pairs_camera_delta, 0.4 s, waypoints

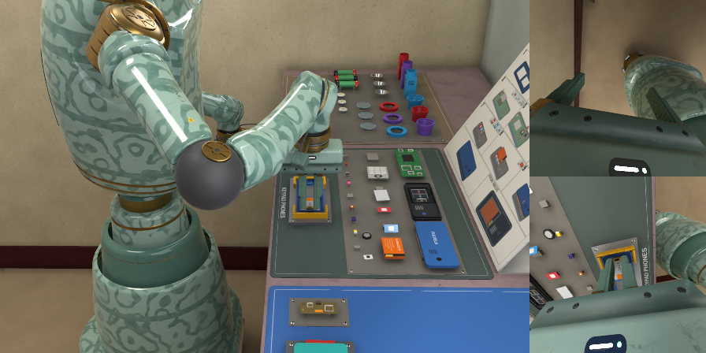R 85 46 1083, 3 86 51, -100 0 6, 13. L -97 -4 1701, 3 86 51, -3 51 -86, 110. Base. Camera 1433, -4 -86 -51

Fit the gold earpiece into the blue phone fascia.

R: position x=+2 y=+7 z=+4 grip=-2 | L: position x=+0 y=+0 z=+0 | base forward=+0 left=+0 turn_left=+0.0
